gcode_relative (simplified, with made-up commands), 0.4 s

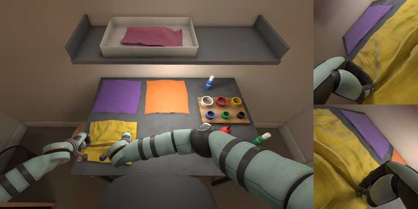R 339 141 12, 1 1 -100, 100 1 1, 0, tips 12 36 102, 18 45 104, 4 48 102. L 337 333 12, 1 0 -100, -100 -1 -1, 0, tips 14 -35 102, 17 -45 104, 3 -44 104. Base. Head 0 52. Camera 96 1 691, 57 0 -82, 0 -100 0

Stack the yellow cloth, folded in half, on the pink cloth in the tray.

T1 G91 G1 X0.6 Y-0.2 Z10.9
T1 M100 (thumb) -0.3 2.1 -1.5
T1 M100 (index) -0.8 -2.2 -1.2
T1 M100 (middle) 0.0 -1.1 -0.9
T2 G91 G1 X0.5 Y0.6 Z10.3
